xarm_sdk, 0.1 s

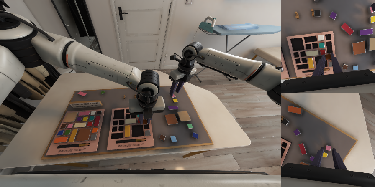R 531 -212 860, 0 1 -100, 43 -90 -1, 36. L 343 -21 858, 0 1 -100, 11 -99 -1, 24. Base. Head 0 50. Camera 147 0 1304, 64 0 -77, 0 -100 0
right.set_servo_cartesian([531.5, -211.9, 860.5, -179.6, 0.0, 25.3])
right.set_gripper_position(240)
left.set_servo_cartesian([342.6, -20.8, 857.7, -179.6, -0.2, 6.1])
left.set_gripper_position(161)
base.move(0.0, 0.0, 0.0)
head.move(0.0, 49.9)

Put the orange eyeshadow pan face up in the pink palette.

right.set_servo_cartesian([531.2, -211.2, 860.6, -179.8, -0.1, 25.2])
left.set_servo_cartesian([329.1, -30.0, 855.0, -180.1, -0.1, 4.8])
left.set_gripper_position(121)
